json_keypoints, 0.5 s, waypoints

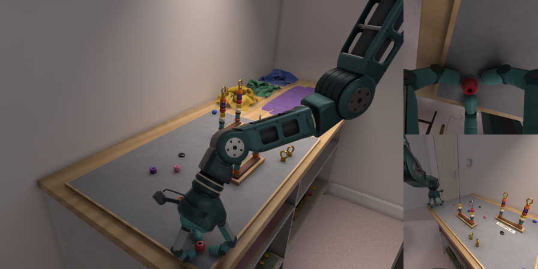R 311 370 10, 0 0 -100, -18 -98 0, 35, tips 0 -26 136, 22 13 136, -22 13 136. Base. Camera 52 737 510, 52 -73 -44, -81 -59 2
{"arm": {"points": [310.8, 369.9, 129.8, 315.6, 396.5, 9.7, 305.8, 342.7, 9.9], "thumb": [0.0, -26.1, 136.3], "index": [22.0, 12.7, 136.3], "middle": [-22.1, 12.8, 136.3]}, "base": [0.0, 0.0, 0.000]}

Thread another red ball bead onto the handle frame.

{"arm": {"points": [310.8, 369.7, 128.6, 314.3, 389.5, 8.6, 306.9, 349.1, 8.7], "thumb": [0.0, -18.2, 136.2], "index": [15.5, 9.3, 136.3], "middle": [-15.7, 9.4, 136.3]}}
